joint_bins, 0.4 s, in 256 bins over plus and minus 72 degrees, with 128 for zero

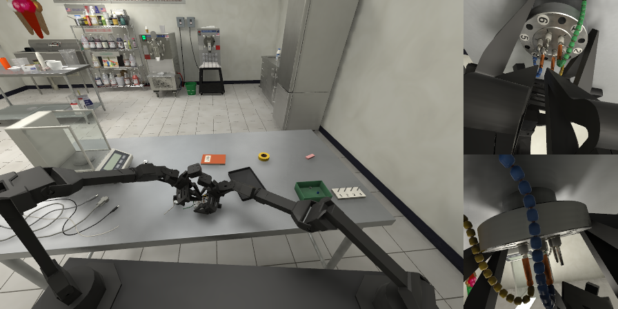R joints 55 61 38 44 42 -57, 397 176 23, 0 81 -59, -100 1 2, 64. L joints 33 8 114 45 37 -75, 391 156 72, 15 -60 -78, 97 24 1, 8. Camera -119 4 663, 81 3 -58, 4 -100 0

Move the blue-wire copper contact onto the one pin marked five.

128 128 128 128 128 128 224 128 129 128 128 127 128 31
